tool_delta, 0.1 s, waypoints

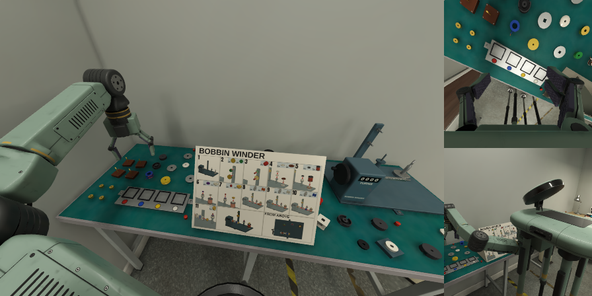R -317 336 431, 0 100 0, 94 0 34, 101. Base. Camera 556, 0 58 81, 100 0 0

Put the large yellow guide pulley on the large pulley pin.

R527542580499500502455 B500500500
